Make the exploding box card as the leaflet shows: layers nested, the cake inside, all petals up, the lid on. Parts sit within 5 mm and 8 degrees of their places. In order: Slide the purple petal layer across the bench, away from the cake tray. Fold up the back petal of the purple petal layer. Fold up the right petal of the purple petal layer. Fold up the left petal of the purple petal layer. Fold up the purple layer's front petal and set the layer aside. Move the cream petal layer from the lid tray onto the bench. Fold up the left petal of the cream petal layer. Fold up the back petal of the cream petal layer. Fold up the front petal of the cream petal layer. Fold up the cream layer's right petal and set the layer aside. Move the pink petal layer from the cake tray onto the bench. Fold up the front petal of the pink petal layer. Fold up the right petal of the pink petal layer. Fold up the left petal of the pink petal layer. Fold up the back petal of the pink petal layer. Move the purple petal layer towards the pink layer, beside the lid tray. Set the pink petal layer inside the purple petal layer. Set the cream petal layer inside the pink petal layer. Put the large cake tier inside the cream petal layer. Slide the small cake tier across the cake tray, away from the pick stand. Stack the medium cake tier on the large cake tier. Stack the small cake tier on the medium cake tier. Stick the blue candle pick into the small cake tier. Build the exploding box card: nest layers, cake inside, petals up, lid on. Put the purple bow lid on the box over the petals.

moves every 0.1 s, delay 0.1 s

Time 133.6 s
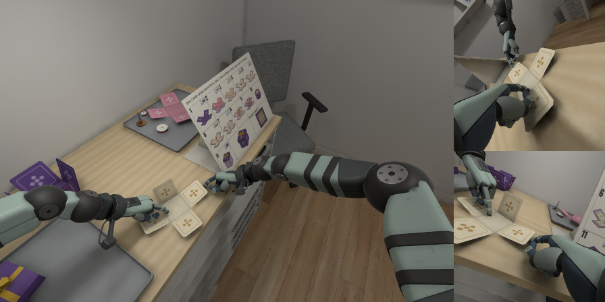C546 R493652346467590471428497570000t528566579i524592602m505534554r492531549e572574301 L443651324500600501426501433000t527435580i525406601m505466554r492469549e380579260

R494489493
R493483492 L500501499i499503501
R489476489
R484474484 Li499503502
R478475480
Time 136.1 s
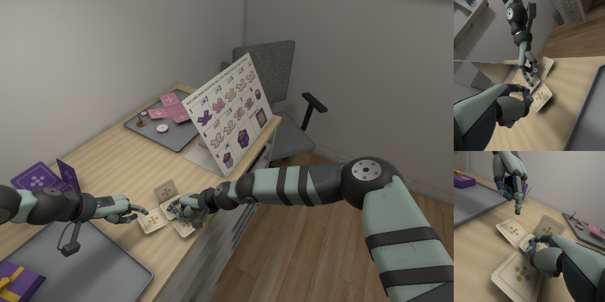C546 R470650325467590471428496570000t528566579i524593602m505534554r492531549e563571303 L433638316500600501423501436000t527435580i524408602m505466554r492469549e378573245

R523483518 L486513498505519496500
R527484521 L483515498505521496500
R526484520i500501500 L484514498505521496500
R519475514 L487511499505518497500
R509466505 L491507499504512498500
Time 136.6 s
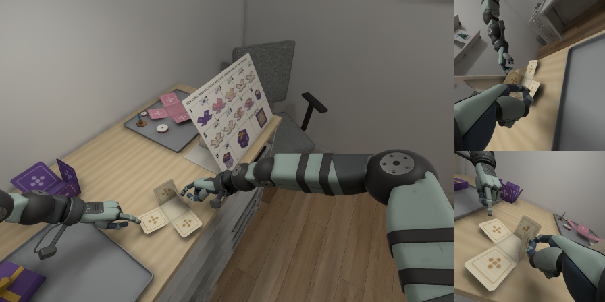C546 R481642335466590471428495570000t528566579i524592602m505534554r492531549e571565301 L425645315508599507407510465000t527435580i524408602m505466554r492469549e378574246

R494470493e500485497 L496503498502506499500
R484485485 L499501498500502500500
R481502482
R485513486
R496517495 L501499499
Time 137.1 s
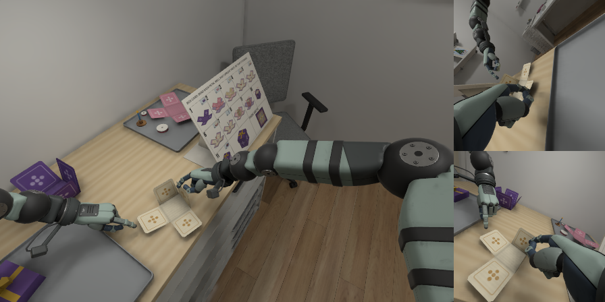C546 R476633331466590471428495569000t528566579i524592602m505534554r492531549e569561301 L423646316510599509404512474000t527435580i524408602m505466554r492469549e378574247

R508512505
R517506512
R520502513
R516500511
R509499506
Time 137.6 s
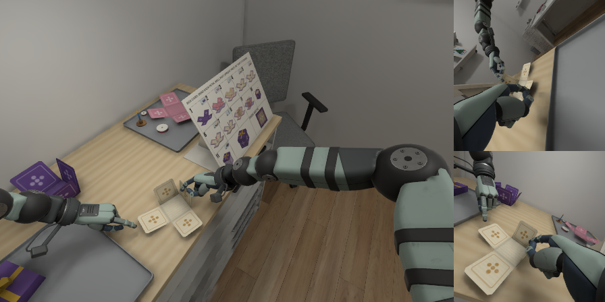C546 R481638335466590471428495570000t528566579i524592602m505534554r492531549e571563301 L423646315510599509404512474000t527435580i524408602m505466554r492469549e378574247

R503494501
R500489498501500499500
R497484492503501495500
R496484485507503490500
R495487479512505485500
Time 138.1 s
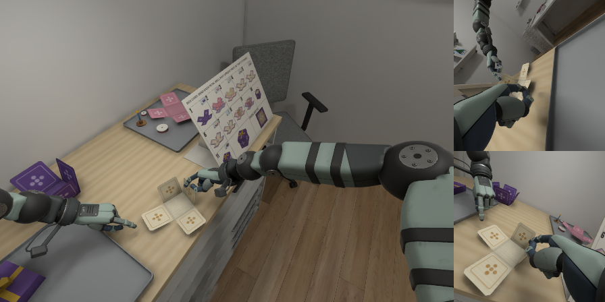C546 R482633334470592474429497570000t528566579i524592602m505534554r492531549e570556299 L423646315510599509404512473000t527435580i524408602m505466554r492469549e377574247

R495494476515506481500
R497501478514505481500e463474494
R498508482512504483500e462486496
R499521489508503490500
R500532495503502496500
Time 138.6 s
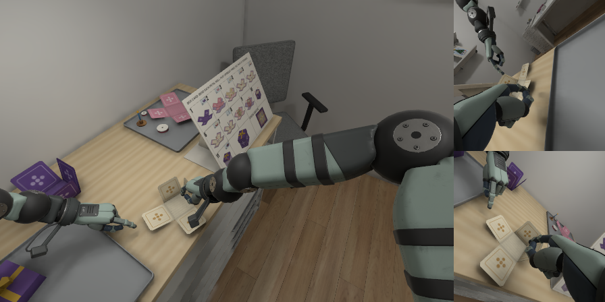C546 R481636325499600499435500576000t528566579i524592602m505534554r492531549e554546297 L423646316510599509404512473000t527435580i524408602m505466554r492469549e378574247

R502532499
R501523499500500500500
R501512499
hold
hold
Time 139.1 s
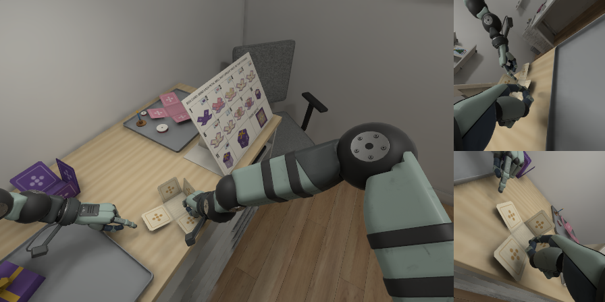C546 R481646325500600499436500576000t528566579i524592602m505534554r492531549e551552299 L423646315510599509404512473000t527435580i524408602m505466554r492469549e378574247

hold
R502502500 L501500500
R504505501 L502502500
R505509502 L503504501
R506511503 L504506501
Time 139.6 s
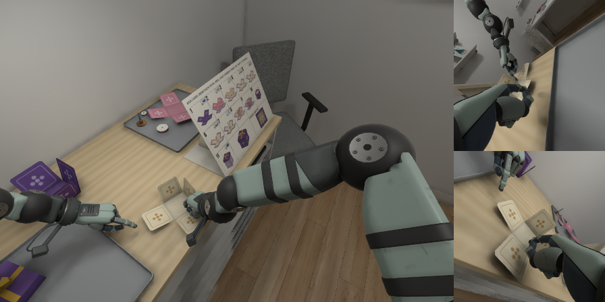C546 R482648326499600499435500576000t528566579i524592602m505534554r492531549e552554300 L424647316510599509404512473000t527435580i524408602m505466554r492469549e378575248

R506510502 L505507501
R505507502 L505508502
L505507502
R502501499500500499500 L505506502
L506505503
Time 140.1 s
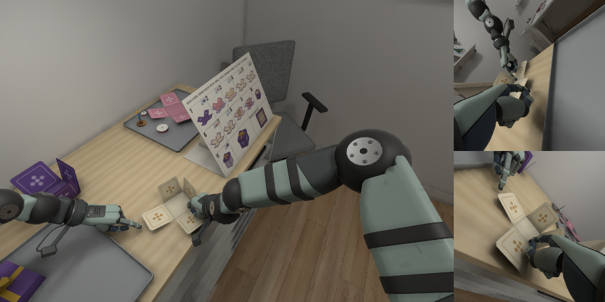C546 R483651327499600500435500576000t528566579i525593601m505534554r492531549e552556300 L426650317510599509404512473000t527435580i524408602m505466554r492469549e378576251

R501501499i499498501 L507503504
L507499504
Ri499497501 L507495503500498500500
L508490502500494500500
L510484501499489499500
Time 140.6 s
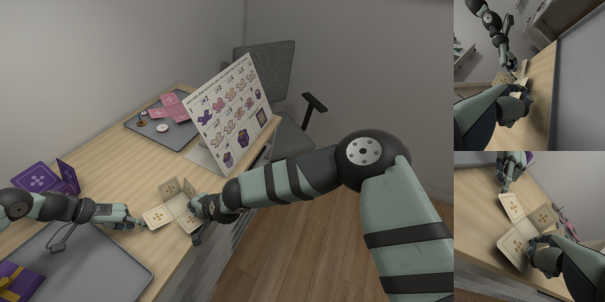C546 R483651327499600500435500576000t528566579i525593601m505534554r492531549e552556300 L429650319510599509405512470000t527435580i524408602m505466554r492469549e378577252

L515477501498483498500
Ri499497501 L521474503498479498500
L526476508498479498500
L530481513498482499500
L532491517499488499500
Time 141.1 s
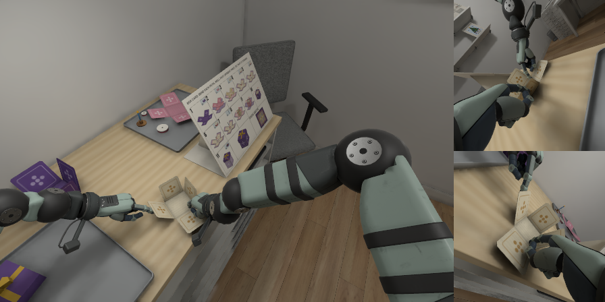C546 R483651327499600500435500576000t528566579i524593602m505534554r492531549e552556301 L438640323510599509419514443000t527435580i524408602m505466554r492469549e378575251

L532500520499493499500
L528510520
Ri500497502 L523516518e511516529
R501499498 L517519512
R502497497 L511519506
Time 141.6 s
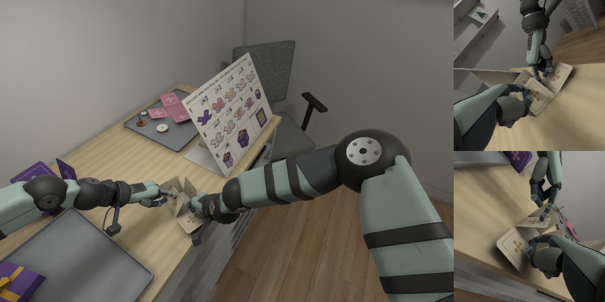C546 R483651327499600500435500576000t528566579i524592602m505534554r492531549e552556300 L452643333510599508425513436000t527435580i524408602m505466554r492469549e382582266

R504492494i500498501 L506515503
R507485490 L503513501
R513476483i501500499 L502509500
R518470478i500502499 L501506499
R517472479
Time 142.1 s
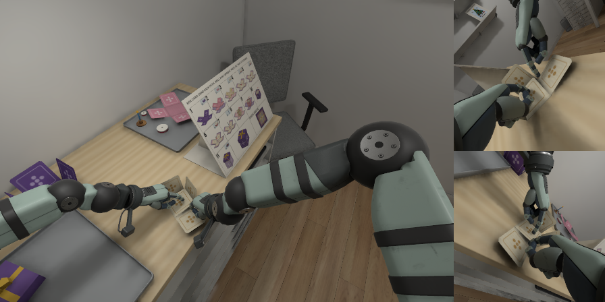C546 R487644322500600499435500576000t528566579i524590603m505534554r492531549e557547297 L454650334510599508425513436000t527435580i524408602m505466554r492469549e384584268

R513479484i500502499
R507489492
hold
R500499499
hold
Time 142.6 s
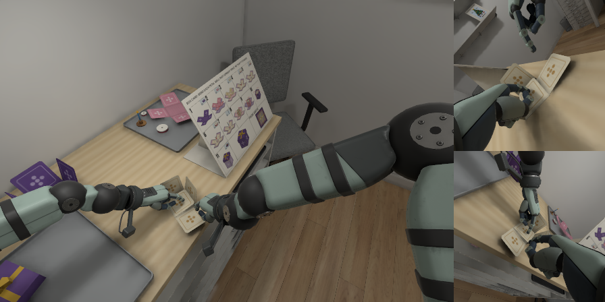C546 R491637317500600499436501576000t528566579i524592602m505534554r492531549e560542295 L454651334510599509425513436000t527435580i524407602m505466554r492469549e384584268

R501500498500499500500e504505502 L500498498i500501500
R503504495502495501500e509508503 L496493497501502500500
R506509492504489502500 L489488496501504500500
R508515488506482503500 L481485490500504501500
R510519484507478504500 L475484483500503501500
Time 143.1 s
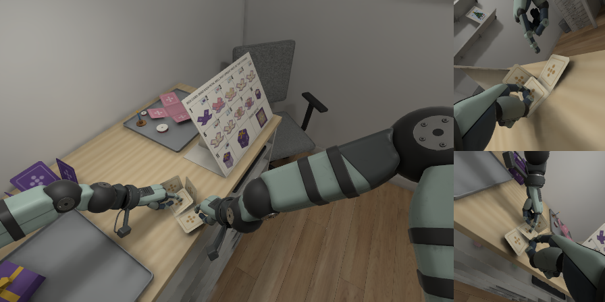C546 R493639315498600503428497569000t528566579i524592602m505534554r492531549e567546296 L451648333511599509422514438000t527435580i524408602m505466554r492469549e382581264

R509517485507479504500 L474481480500502500500
R507512489506484503500 L478475483
R504506494 L489468491
R502502497501497500500 L502464500499500501500
L520471512497498504500
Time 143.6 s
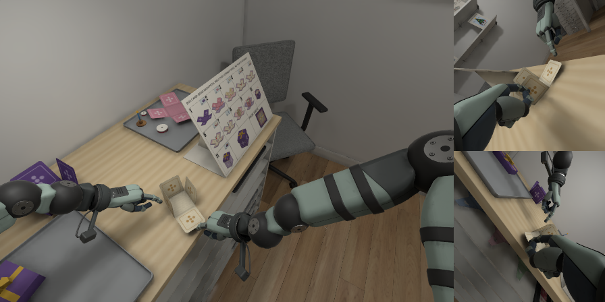C546 R495646311492599510412488547000t528566579i524592602m505534554r492531549e576554298 L441633327510599509421513440000t527435580i524408602m505466554r492469549e379575254

L534481521495497507500
L537489524494496508500
L531492520495497507500
L518495510497498504500
hold
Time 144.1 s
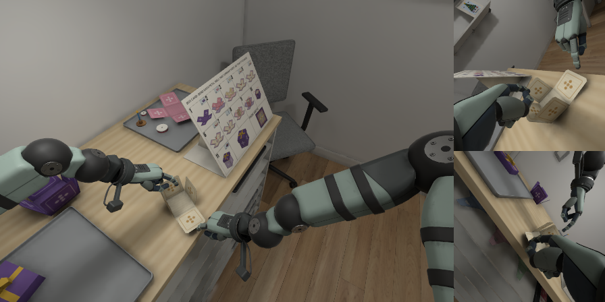C546 R495646310492599510412488546000t528566579i524592602m505534554r492531549e575554297 L455627336500600500423500436000t527435580i524408602m505466554r492469549e387577276

hold
hold
R501500500
hold
hold
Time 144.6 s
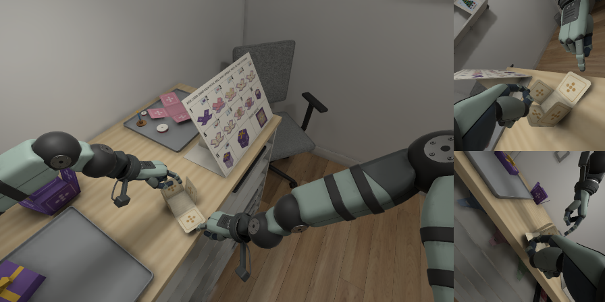C546 R495646311492599510412488546000t528566579i524592602m505534554r492531549e575554297 L455627336500600500424500435000t527435580i524408602m505466554r492469549e387577277

L502500499
hold
hold
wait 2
Lt500505506i499500500m500501503
Lt498524520i498501501m500500518r500500501
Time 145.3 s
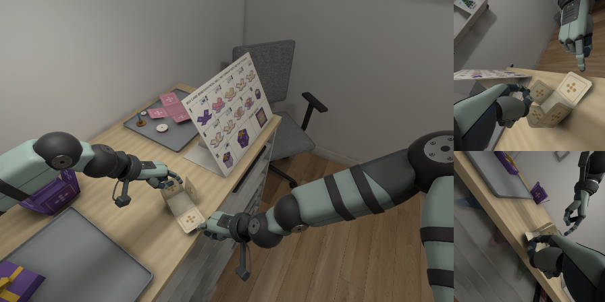C546 R495646311492599510412488546000t528566579i524592602m505534554r492531549e575554297 L455628336500600500424500435000t527435580i524408602m505466554r492469549e387578277

Lt492548526i496503502m500478544r500499503
Lt487566518i496505503m500450547r500498505
Lt488552508i497503502m501450532r500498505
Lt491535498i499500501m501464510
Lt496516497m501482500r500499502
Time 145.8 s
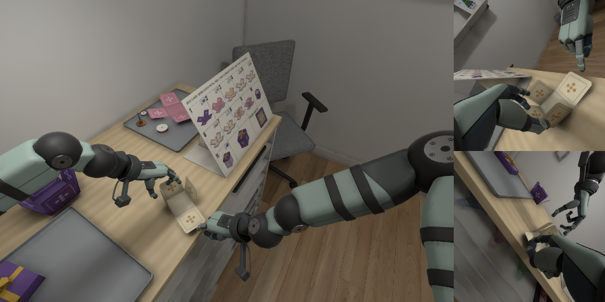C546 R495646311492599510412488546000t528566579i524592602m505534554r492531549e575554297 L455627336500600500424500435070t516500606i520412604m505423606r492467554e387578277

hold
hold
L501500499t500496501i500502501m500502500
L501501499t500496501i500505501m500505500
L501501499t500496501
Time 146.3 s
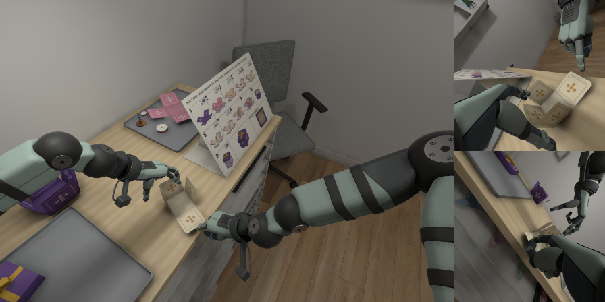C546 R495646311492599510412488546000t528566579i524592602m505534554r492531549e575554297 L455628336500600500424500435081t513507604i520414605m505414605r492466555e387578277

L501501499t500494500i500504500m500505500
L500501499i500503500m500505500
L500501498t499496500i500503500m500505500
L500501498501500499500t499496500i500504500m500505500
L500501498t500495500m500505500
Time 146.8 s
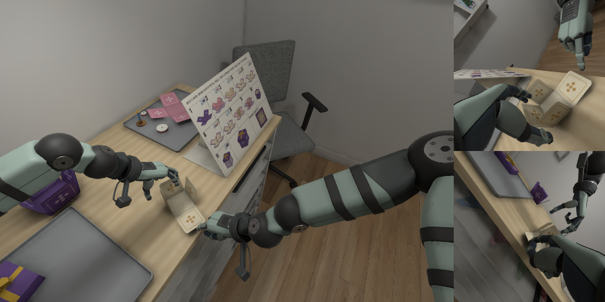C546 R495646311492599510412488546000t528566579i524592602m505534554r492531549e575554297 L455629336500600500424500435069t513501605i520420606m505420605r492466555e387578277

L500501499i500503500m500505500
L501501499t500496500i500503500m500505500
L501501499t500495500i500503500m500505500
L501501498i500503500m500505500
L500501498t500496500i500503500m500505500
